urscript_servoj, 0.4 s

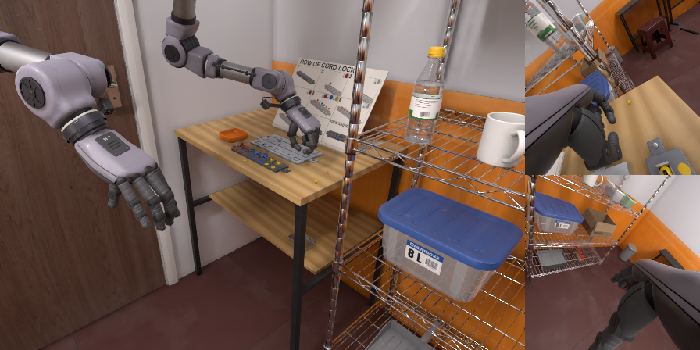R joints -58 0 137 0 -42 0, 167 -271 969, 0 0 -100, 100 0 0, 96, tips 15 -12 123, 26 105 124, 5 106 125, -16 106 122, -40 102 103. L joints -27 12 109 25 -46 -24, 306 290 860, 0 0 -100, -93 36 0, 4, tips 15 -32 108, 22 -60 110, 5 -43 74, -11 -40 66, -27 -38 59. Torso joints 638. Base. Camera 524 -649 1273, -31 83 -45, 94 34 -1
servoj([-1.0103, -0.0018, 2.3925, -0.0012, -0.7367, -0.0007]) # right
rq_move(0) # right
set_thumb([0.015, -0.012, 0.123]) # right
set_index([0.026, 0.105, 0.124]) # right
set_middle([0.005, 0.106, 0.125]) # right
set_ring([-0.016, 0.106, 0.122]) # right
set_little([-0.040, 0.102, 0.103]) # right
servoj([-0.4794, 0.2114, 1.8997, 0.4367, -0.8030, -0.4115]) # left
rq_move(243) # left
set_thumb([0.015, -0.032, 0.108]) # left
set_index([0.022, -0.060, 0.110]) # left
set_middle([0.005, -0.043, 0.074]) # left
set_ring([-0.011, -0.040, 0.066]) # left
set_little([-0.027, -0.038, 0.059]) # left
set_torso([0.638])
set_base([0.000, 0.000, 0.0000])

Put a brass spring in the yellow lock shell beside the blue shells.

servoj([-1.0104, -0.0005, 2.3925, -0.0006, -0.7369, 0.0005]) # right
servoj([-0.2469, 0.1814, 1.6826, 0.4494, -0.8331, -0.4575]) # left
set_base([0.000, 0.000, -0.0003])
